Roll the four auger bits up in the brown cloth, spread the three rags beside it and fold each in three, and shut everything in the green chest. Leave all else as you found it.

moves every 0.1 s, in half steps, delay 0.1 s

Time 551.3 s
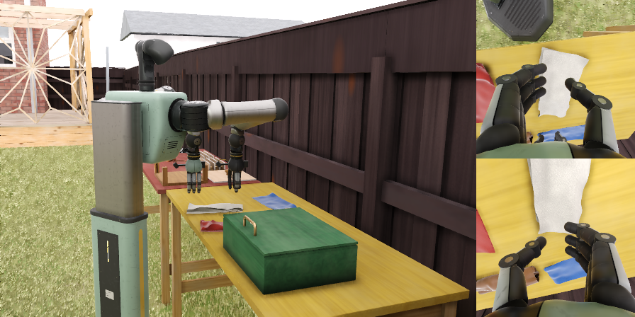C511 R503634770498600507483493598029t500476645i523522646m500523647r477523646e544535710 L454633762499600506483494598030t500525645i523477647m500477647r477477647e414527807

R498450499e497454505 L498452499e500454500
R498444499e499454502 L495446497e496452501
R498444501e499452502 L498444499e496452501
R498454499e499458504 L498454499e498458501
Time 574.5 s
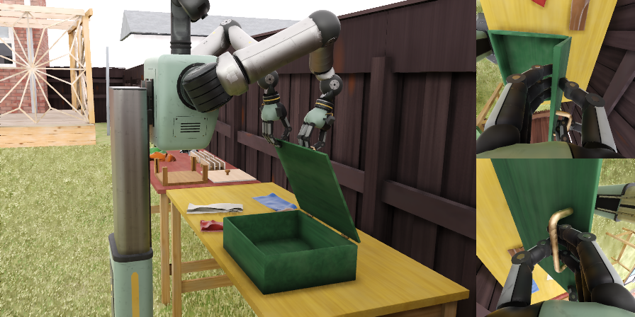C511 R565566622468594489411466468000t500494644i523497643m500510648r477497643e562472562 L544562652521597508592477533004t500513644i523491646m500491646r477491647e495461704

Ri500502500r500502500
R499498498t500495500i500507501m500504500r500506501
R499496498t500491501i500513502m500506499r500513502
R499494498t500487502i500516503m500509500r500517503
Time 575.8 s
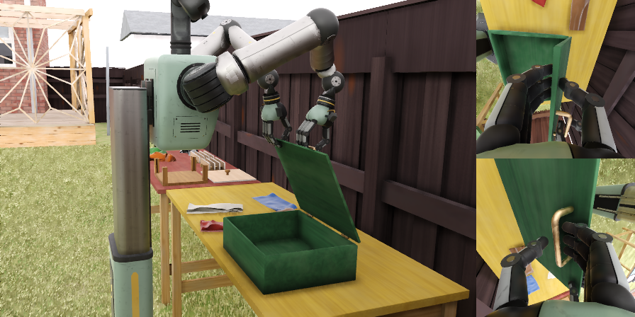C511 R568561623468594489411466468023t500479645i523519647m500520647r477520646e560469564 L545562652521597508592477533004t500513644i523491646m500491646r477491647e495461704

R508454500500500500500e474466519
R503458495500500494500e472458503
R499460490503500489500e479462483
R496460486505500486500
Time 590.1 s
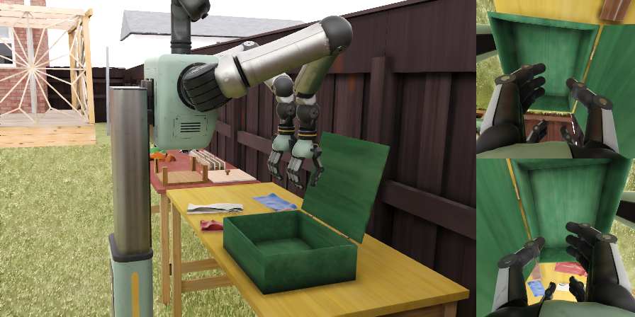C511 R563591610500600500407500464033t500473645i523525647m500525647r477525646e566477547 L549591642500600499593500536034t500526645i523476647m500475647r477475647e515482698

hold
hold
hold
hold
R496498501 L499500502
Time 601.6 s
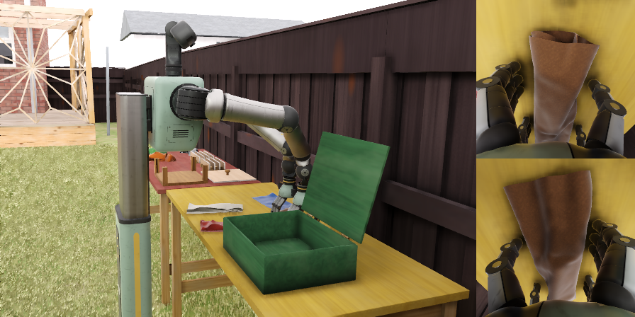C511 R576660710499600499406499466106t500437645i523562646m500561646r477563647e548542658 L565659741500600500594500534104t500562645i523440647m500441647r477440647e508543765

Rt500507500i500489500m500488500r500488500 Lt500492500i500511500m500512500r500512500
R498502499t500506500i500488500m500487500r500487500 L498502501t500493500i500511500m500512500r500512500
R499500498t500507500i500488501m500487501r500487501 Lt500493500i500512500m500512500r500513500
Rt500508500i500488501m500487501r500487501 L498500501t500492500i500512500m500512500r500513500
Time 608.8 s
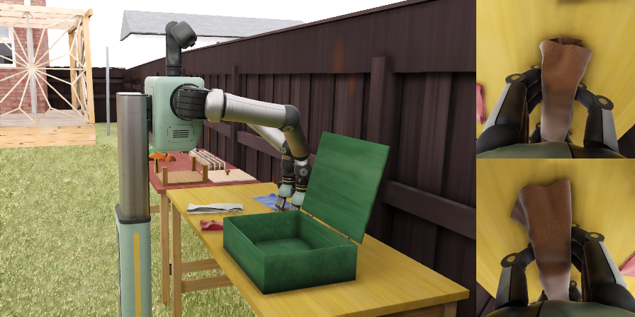C511 R574659709500600500406499466011t500481643i523508646m500510646r477510645e549540655 L564658741500600500594500534021t500525644i523490646m500486646r477486647e508542767

R494480502 L494480502r500508497
R494474502t500512496 L494474502
R494470502r500495498 L494470502
R494466502 L494466502m500509497
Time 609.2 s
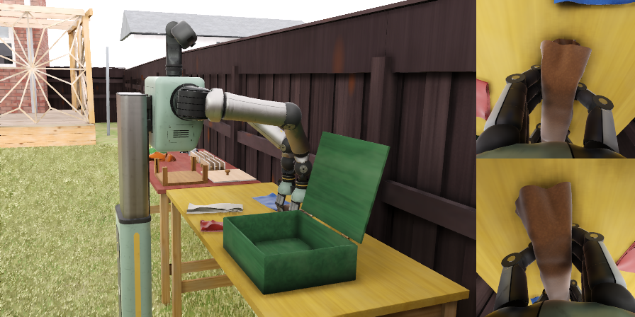C511 R574655710500600500406500466007t500484643i523506645m500509646r477510645e550537654 L564655742500600500594500534022t500525644i523491646m500486646r477486647e508538769

R492466502t500509497i500496499m500494498r500494499 L492466502
R495468503i500496499 L492466502
R495470503t500508497i500496499m500494498 L492470502
R494476502i500496499r500494498 L494476502
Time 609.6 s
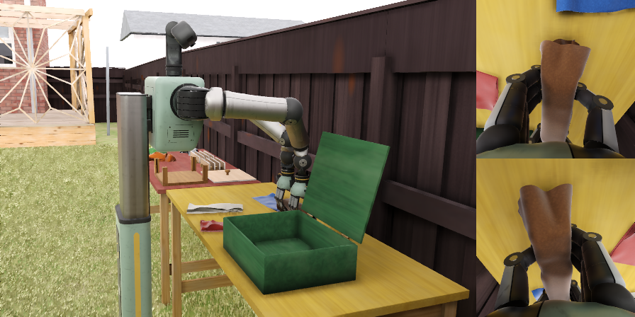C511 R573648711500600500406500466003t500487642i523504645m500508646r477508646e551533653 L562648742500600500594500534021t500525644i523491646m500486647r477486646e507533773

R496482499t500507498i500497499r500495498 L496484501
Rt500506499r500496499 L498490501
Rt500505499i500499500m500495499
Rt500504499m500496499r500497499
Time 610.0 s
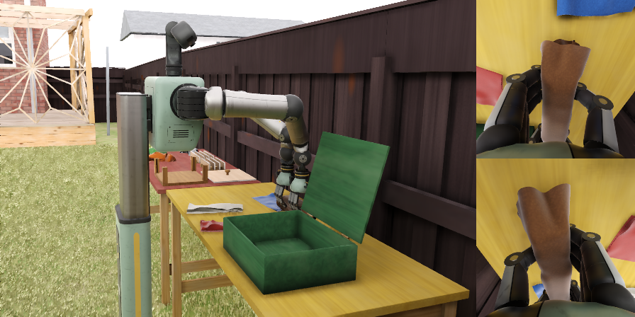C511 R573646711500600500406499466003t500486643i523503645m500508646r477508646e551531653 L562646742500600500594500534021t500525644i523491646m500486647r477486646e507532773

Rt500502499r500497499
Rt500501500i500500501m500497500r500498500
Rt500500501m500498500
Rt500500501r500499500 L496496499
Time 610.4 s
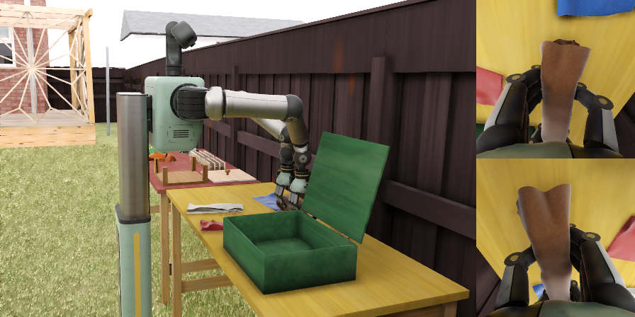C511 R573646711500600500406499466005t500485644i523504646m500508647r477508647e551531653 L562646742500600500594500534021t500525644i523491646m500486647r477486646e507532773

hold
Li500505498r500508497
hold
Rt500501499
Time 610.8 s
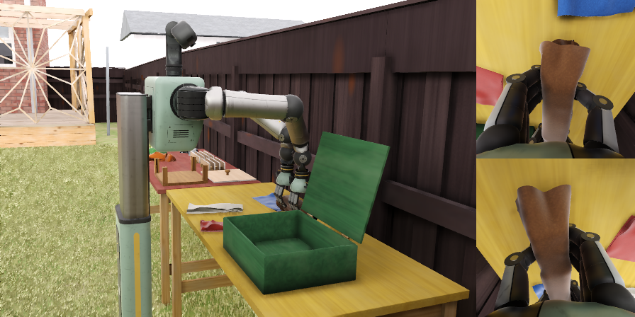C511 R573646711500600500406499466007t500483645i523504646m500508647r477509647e551531653 L562645742500600500594500534021t500525644i523491646m500486647r477486646e507532773

hold
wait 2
R490482501502498499500 L489482499
R484468500 L483468498
R479460499 L481460499500498500500
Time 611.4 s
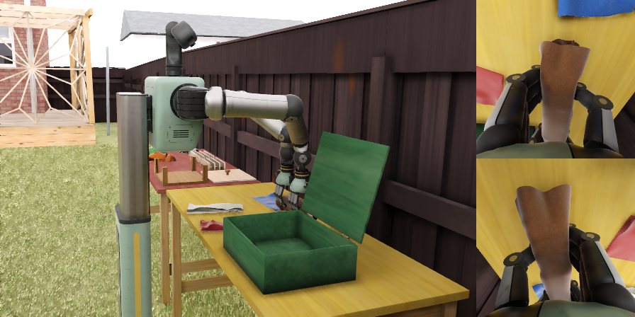C511 R572644711500600500406500466007t500483645i523504646m500507647r477509647e552529651 L561643742500600500594500534021t500525644i523491646m500486647r477486646e506530775

R479460497t500502500 L479462497t500486495
R481462497 L481460499
R483462498 L483462498
R483462498 L483462498
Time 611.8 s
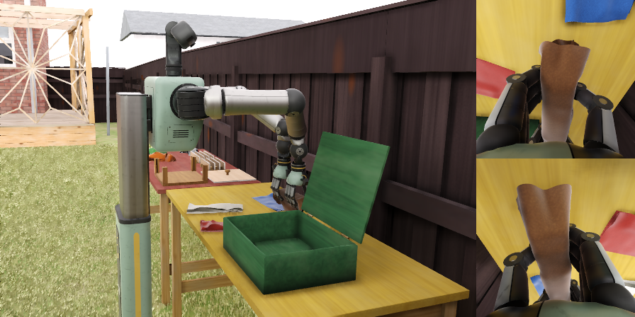C511 R568636711500600501406500465007t500482645i523504646m500507647r477508647e552524648 L557636742500600500594500534021t500525644i523491645m500486647r477486646e504525779

R481462499 L481462499
R479464497 L481464497
R476466494 L478466495
R473468493e500478492 L473468493
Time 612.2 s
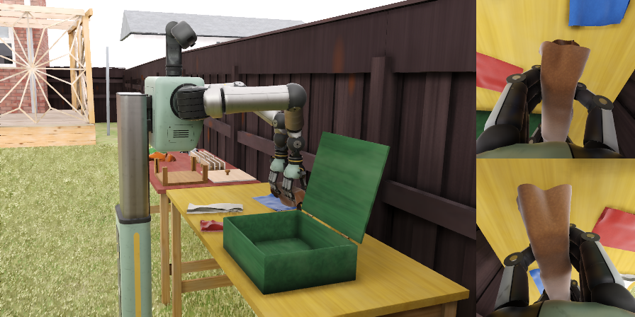C511 R565629710500600500406500465007t500482645i523504646m500507647r477508647e553520646 L554628742500600500594500534021t500525644i523491645m500486647r477486646e502520783

R470472489e499476490 L470470489
R465476486 L467474486e493480506
R465476486 L465476486
R465476486 L465476486
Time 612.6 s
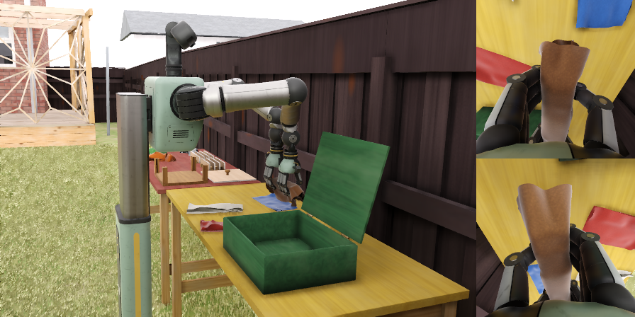C511 R558623708500600501406500465007t500482645i523505647m500507647r477508647e553515642 L547623740500600500594500534021t500525644i523492645m500486647r477486646e499516786

R465478486 L465478486
R463478485 L465478486
R463476485 L465476484500500500500
R465476486498502501500 L465476484
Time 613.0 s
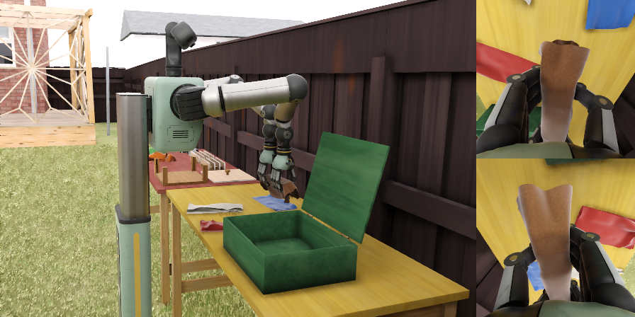C511 R551619705500600501406500465007t500482645i523505647m500507647r477508647e553513639 L540619737500600500594500534021t500525644i523492645m500486647r477486646e497513788

R465476486 L465476486
R465478486 L465476486
R465478486 L465478484
R465478484 L465478484
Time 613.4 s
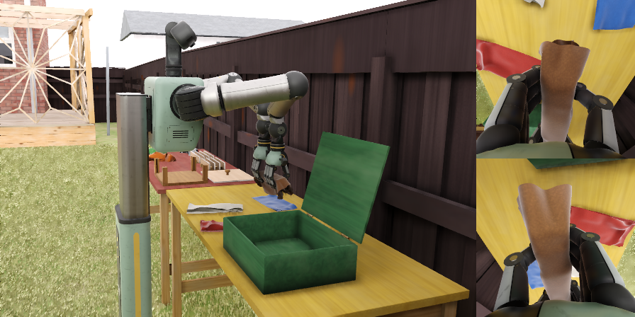C511 R544614702500600500406500466008t500482645i523505647m500507647r477508647e553510636 L533614734500600500594500534021t500525644i523492645m500486647r477486646e496511790

R463476485 L465476486
R463476487 L467476486
R465478486 L465478484
R465478484 L465478484500502500500
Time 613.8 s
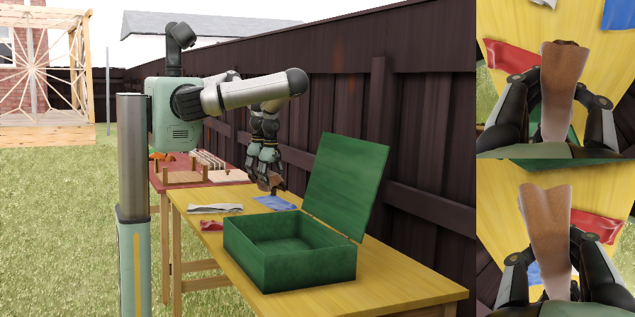C511 R536609699500600500406500466008t500482645i523505647m500507647r477508647e552508634 L525609731500600500594500534021t500525644i523492645m500486647r477486646e494508791

R468478488 L470478487e497482497
R477486492 L479484491
R491494496
hold
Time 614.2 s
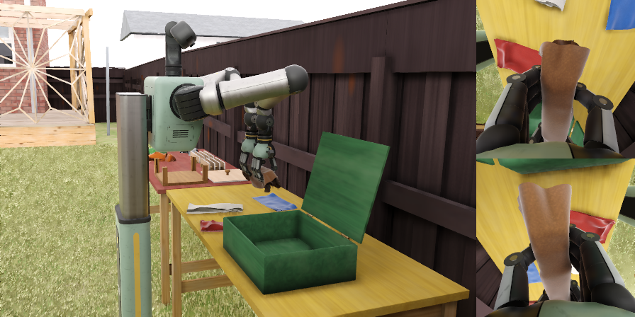C511 R532607697500600500406500466008t500482645i523505647m500507647r477508647e552506633 L521606729500600500594500533021t500525644i523492645m500486647r477486646e494505791

hold
Lt500486496
hold
hold
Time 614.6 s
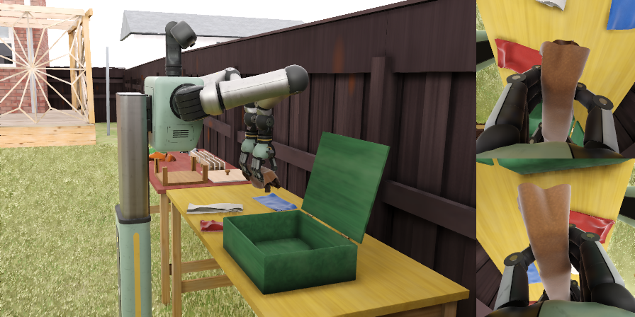C511 R532607697500600500406500466008t500482645i523505647m500507647r477508647e552506633 L521606729500600500594500533021t500524644i523492645m500486647r477486646e494506791

hold
B500498500
B499496500
R498498499502500499500 B499495500
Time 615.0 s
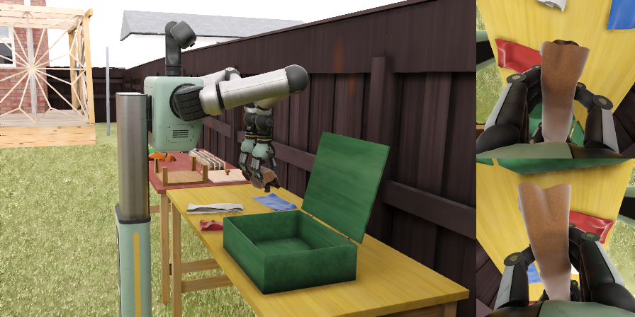C511 R532607697500600500406500466007t500482645i523505647m500507647r477508647e552506632 L521606729500600500594500533021t500524644i523492645m500486647r477486646e494506790

Lr500509497 B499495500
B499493500
B498492500
B498492500
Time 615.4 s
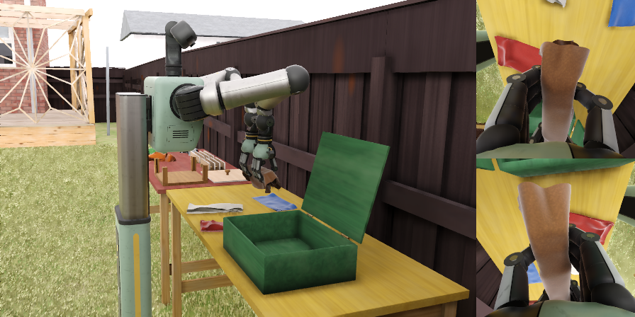C511 R533607694500600500406500466007t500482645i523505647m500507647r477508647e553506629 L521606726500600500594500533021t500524644i523492645m500486647r477486646e494506787

B498491500
B498490500
B498490500
B498490500
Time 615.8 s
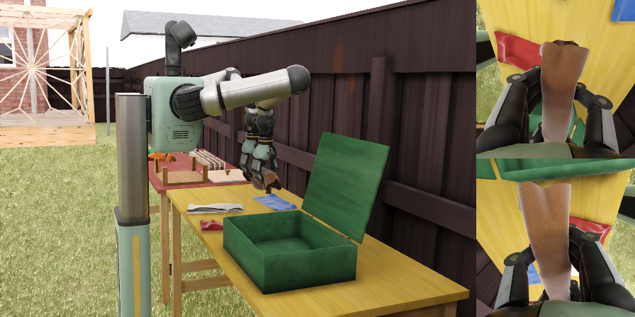C511 R533607690500600500406500466007t500482645i523505647m500507647r477508647e553506625 L522606722500600500594500533021t500524644i523492645m500486647r477486646e495506783

B498490500
B498490500
B498490500
B498490500
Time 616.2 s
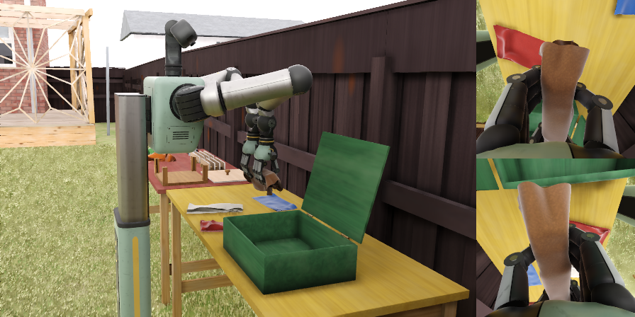C511 R534607686500600500406500466007t500482645i523505647m500507647r477508647e554506621 L523606717500600500594500533021t500524644i523492645m500486647r477486646e496506779

B498491500
B498492500
B498492500
B499493500
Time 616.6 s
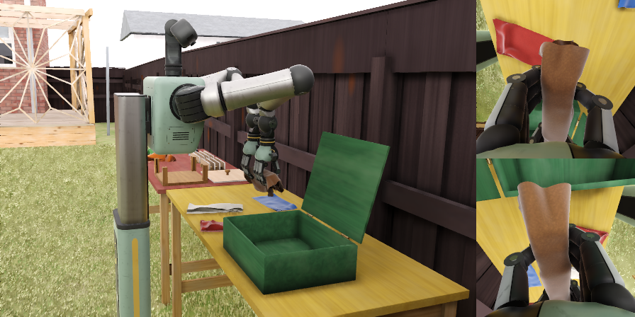C511 R534607682500600500406500466007t500482645i523505647m500507647r477508647e554506617 L523606713500600500594500533021t500524644i523492645m500486647r477486646e496506775

B499494500
B499496500
B499497500
hold
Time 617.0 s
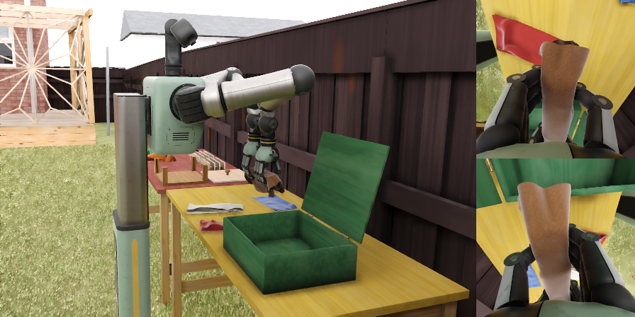C511 R535607679500600500406500466007t500482645i523505647m500507647r477508647e555506615 L524606711500600500594500533021t500524644i523492645m500486647r477486646e496506773

B500499500
hold
B500498500
B499497500
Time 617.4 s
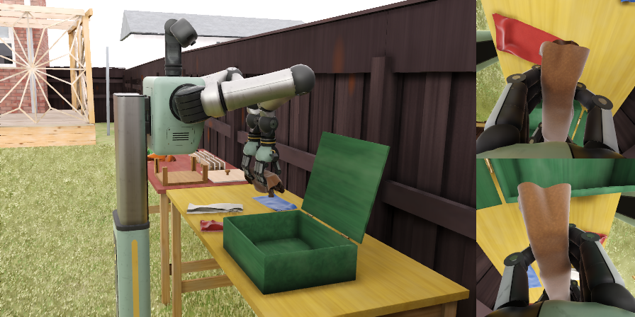C511 R535607679500600500406500466008t500482645i523505647m500507647r477508647e555506614 L524606711500600500594500533021t500524644i523492645m500486647r477486646e496506772

B499495500
B499494500
B499493500
B498493500
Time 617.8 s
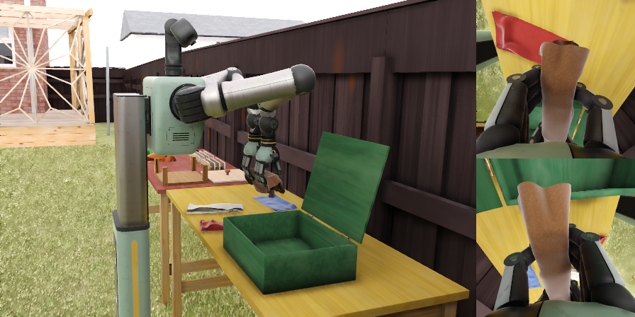C511 R535607677500600500406500466008t500482645i523505647m500507647r477508647e555506612 L524606708500600500594500533021t500524644i523492645m500486647r477486646e497506770

B498492500
B498491500
B498490500
B498490500
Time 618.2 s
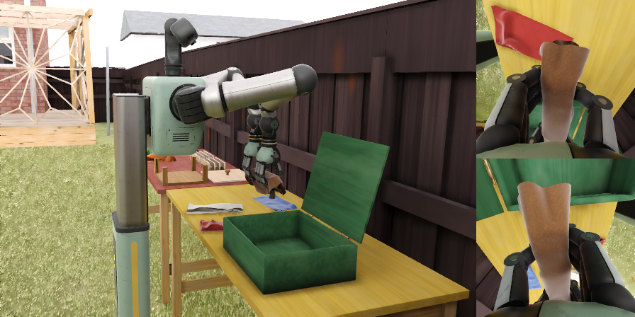C511 R536607673500600500406500466008t500482645i523505647m500507647r477508647e556506608 L525606705500600500594500533021t500524644i523492645m500486647r477486646e497506766

B498490500
B498490500
B498490500
B498490499
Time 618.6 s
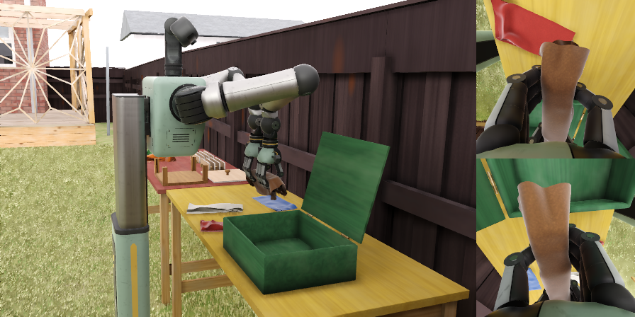C511 R536607669500600500406500466008t500482645i523505647m500507647r477508647e556506604 L525606700500600500594500533021t500524644i523492645m500486647r477486646e498506762

B498490500
B498491500
B498492500
B498492500
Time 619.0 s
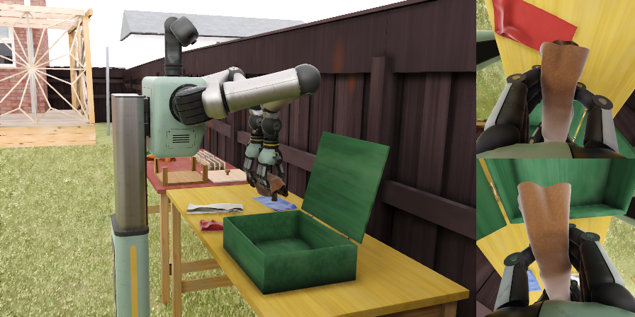C511 R537607664500600500406500466008t500482645i523505647m500507647r477508647e557506600 L526606696500600500594500533021t500524644i523492645m500486647r477486646e499506757

B499493500
B499494500
B499495500
hold
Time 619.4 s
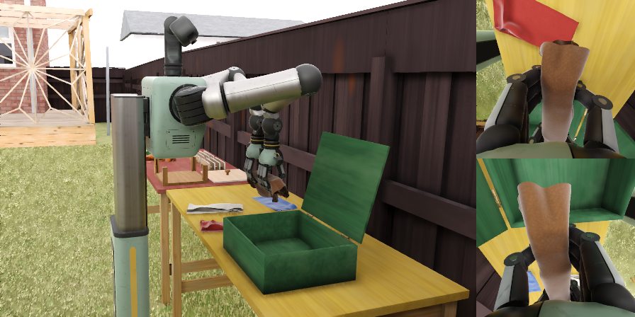C511 R538607662500600500406500466008t500482645i523505647m500507647r477508647e557506597 L526606693500600500594500533021t500524644i523492645m500486647r477486646e499506755

B500498500
hold
hold
B499499500
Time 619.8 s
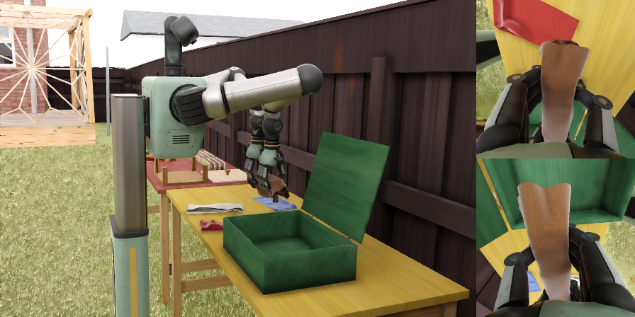C511 R538607661500600500406500466008t500482645i523505647m500507647r477508647e558506596 L527606692500600500594500533021t500524644i523492645m500486647r477486646e499506754

B499497500
B499495500
B499495500
B499494500
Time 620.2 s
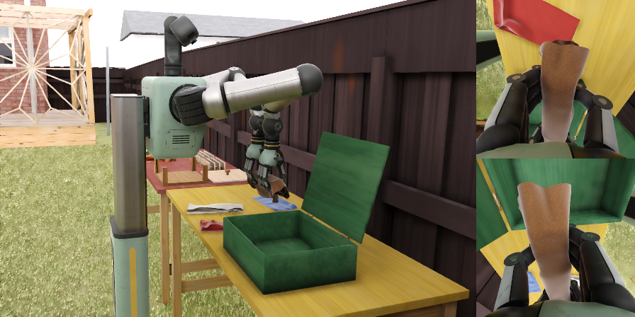C511 R538607660500600500406500466008t500482645i523505647m500507647r477508647e558506595 L527606691500600500594500533021t500524644i523492645m500486647r477486646e499506753

B499492500
B498491500
B498491500
B498491500
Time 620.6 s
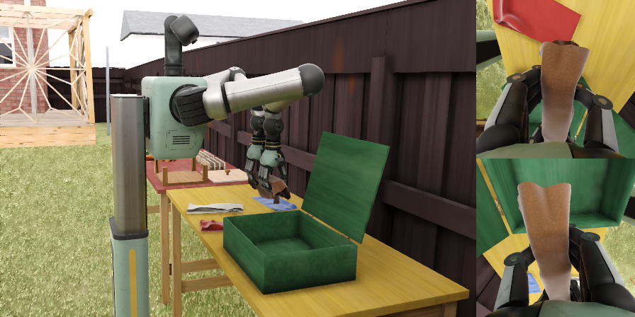C511 R539607656500600500406500466008t500482645i523505647m500507647r477508647e558506591 L527606688500600500594500533021t500524644i523492645m500486647r477486646e500506749

B498491500
B498490500
B498489500
B498490500
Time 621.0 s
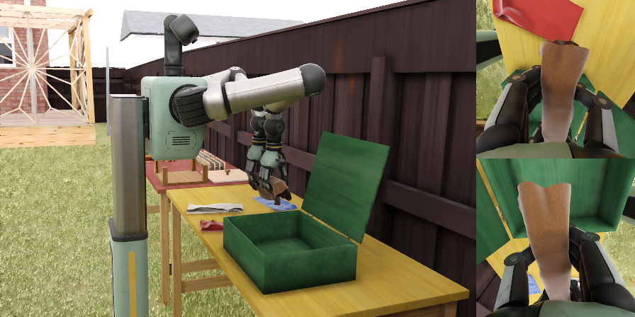C511 R539607652500600500406500466008t500482645i523505647m500507647r477508647e559506587 L528606683500600500594500533021t500524644i523492645m500486647r477486646e501506744

B498490499
B498490499
B498491500
B498492500
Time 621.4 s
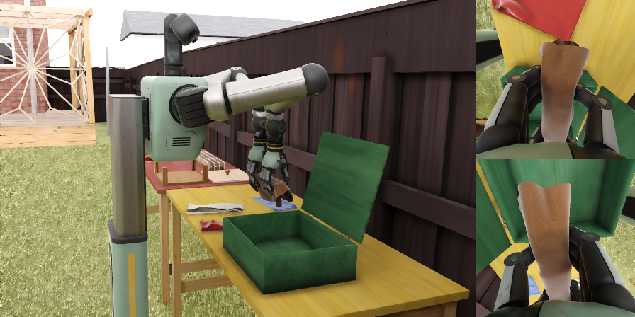C511 R540607647500600500406500466008t500482645i523505647m500507647r477508647e560506582 L529606679500600500594500533021t500524645i523492645m500486647r477486646e502506740

B498492500
B498493500
B499494500
B499495500
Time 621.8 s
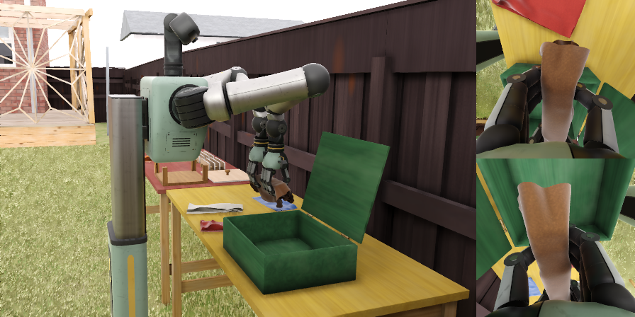C511 R540607644500600500406500466008t500482645i523505647m500507647r477508647e560506579 L529606675500600500594500533021t500524645i523492645m500486647r477486646e502506737

hold
B500498500
hold
hold
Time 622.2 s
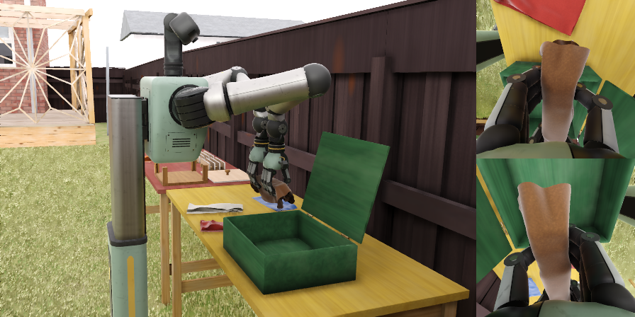C511 R540607643500600500406500466008t500482645i523505647m500507647r477508647e560506578 L529606674500600500594500533021t500524645i523492645m500486647r477486646e502506736

B499499500
B499497500
B499495500
B499495500
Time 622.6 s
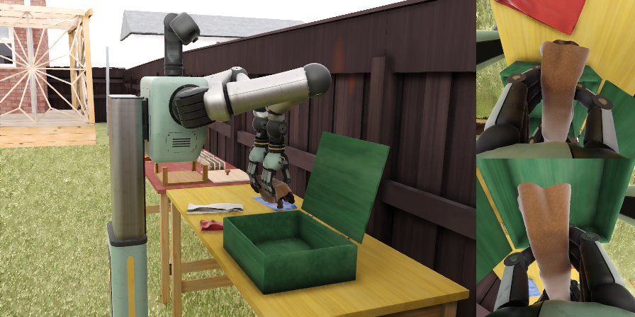C511 R540607642500600500406500466008t500482645i523505647m500507647r477508647e560506577 L529606674500600500594500533021t500524645i523492645m500486647r477486646e502506735

B499494500
B498492500
B498491500
B498491500
